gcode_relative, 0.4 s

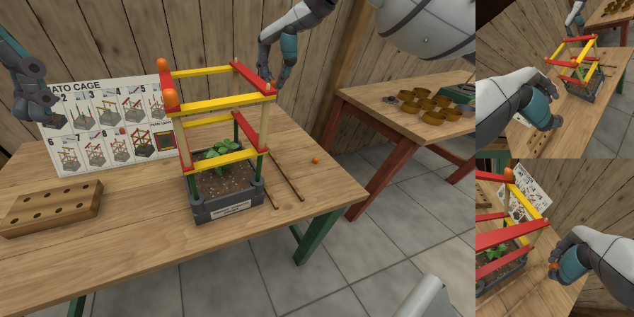R 626 -399 307, -3 0 -100, 97 24 -3, 12, tips 21 40 153, 34 71 155, 8 74 154. L 520 77 394, 0 0 -100, -71 70 0, 42, tips 21 -27 153, 33 -89 154, 9 -89 154. Base. Head -32 43. Camera 247 -44 496, 62 -39 -68, -53 -85 0

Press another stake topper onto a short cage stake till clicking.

T1 G91 G1 X18.0 Y42.1 Z77.4 A-0.3 B0.1 C1.7 S0.0
